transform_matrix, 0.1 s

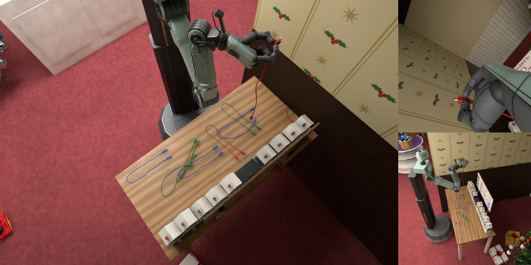R 500 259 816, 2 100 2, 97 -1 -24, 0, tips 20 43 129, 25 69 131, 8 54 76, -13 51 67. Base. Camera 989 -142 1485, -37 8 -92, 31 95 -4
matrix: 0.239 0.971 0.017 0.500 -0.020 -0.013 1.000 0.259 0.971 -0.239 0.016 0.816; gripper: 0.000; thumb: 0.020 0.043 0.129; index: 0.025 0.069 0.131; middle: 0.008 0.054 0.076; ring: -0.013 0.051 0.067
base: 0.000 0.000 0.000

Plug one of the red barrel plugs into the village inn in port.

matrix: 0.239 0.971 0.017 0.500 -0.020 -0.013 1.000 0.259 0.971 -0.239 0.016 0.795; thumb: 0.024 0.059 0.120; index: 0.028 0.051 0.120
